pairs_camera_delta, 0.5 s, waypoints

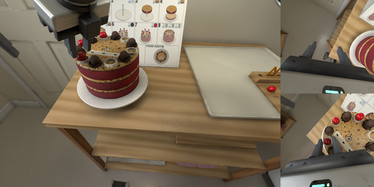R -149 -111 306, -37 37 85, 63 -58 52, 30. L -380 -107 329, -4 46 89, 99 -11 10, 68. Base. Camera 355, 0 -67 -74

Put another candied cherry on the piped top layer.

R: position x=+104 y=-36 z=-29 rotation rx=-0.1 ry=+9.7 rz=+10.9 | L: position x=+0 y=+0 z=+0 | base forward=+0 left=+0 turn_left=+0.0
